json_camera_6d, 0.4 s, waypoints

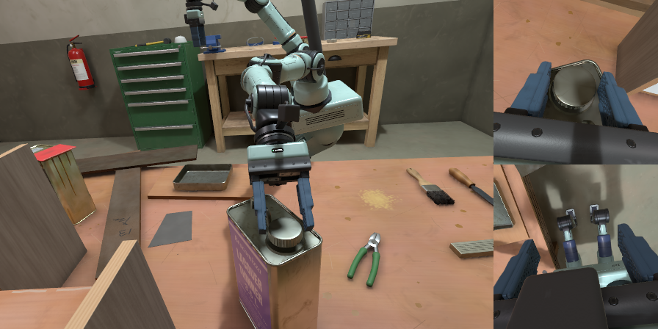R -204 -527 1154, 8 89 45, 9 -46 88, 94. L 55 84 385, 5 88 -47, -100 8 3, 56. Camera 520, -8 -89 -45
{"right": {"position": [-0.204, -0.527, 1.154], "rotation": [-0.993, 0.031, 0.118, 0.091, -0.457, 0.885], "gripper": 0.094}, "left": {"position": [0.055, 0.084, 0.385], "rotation": [-0.064, -0.467, -0.882, -0.996, 0.079, 0.031], "gripper": 0.056}}

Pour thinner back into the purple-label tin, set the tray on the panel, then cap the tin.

{"right": {"position": [-0.204, -0.527, 1.154], "rotation": [-0.992, 0.031, 0.118, 0.091, -0.456, 0.885], "gripper": 0.094}, "left": {"position": [0.055, 0.085, 0.385], "rotation": [0.032, -0.489, -0.871, -0.979, 0.162, -0.127], "gripper": 0.013}}
